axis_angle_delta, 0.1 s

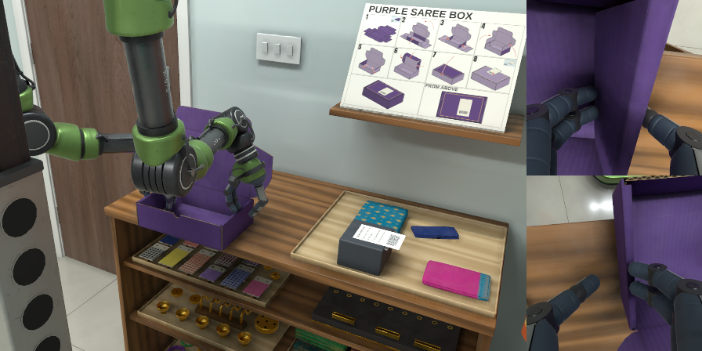R 478 -197 87, 0 11 -99, -1 99 11, 31, tips 0 -24 145, 12 24 146, -12 24 146. L 471 83 28, 14 -1 -99, -1 100 -1, 29, tips 0 22 144, 12 -26 146, -12 -23 145. Base. Camera -563 -772 715, 82 41 -41, 46 -89 3

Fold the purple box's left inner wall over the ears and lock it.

right position: -0.1 0.0 -0.6; rotation: -1.00 0.02 -0.09 0.7; gripper: 3.4; thumb: 0.0 0.0 0.0; index: 0.0 0.4 0.3; middle: 0.0 0.1 0.2
left position: 0.0 0.2 -0.3; rotation: -1.00 -0.08 0.00 1.8; gripper: 1.0; thumb: 0.0 -0.7 -0.1; index: 0.0 0.6 -0.1; middle: 0.0 0.8 -0.1
base: 0.0 0.0 0.0
